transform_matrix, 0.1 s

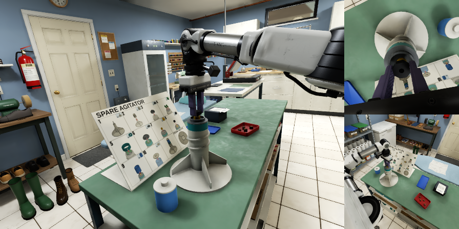R 572 340 241, 1 0 -100, -17 99 0, 29. Base. Camera 155 719 403, 80 -53 -29, -57 -81 -9
matrix: -0.985 -0.172 0.006 0.572 -0.172 0.985 0.003 0.340 -0.006 0.002 -1.000 0.241; gripper: 0.029
base: 0.000 0.000 0.000

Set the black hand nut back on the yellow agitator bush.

matrix: -0.984 -0.180 0.006 0.572 -0.180 0.984 0.003 0.340 -0.006 0.002 -1.000 0.240; gripper: 0.044
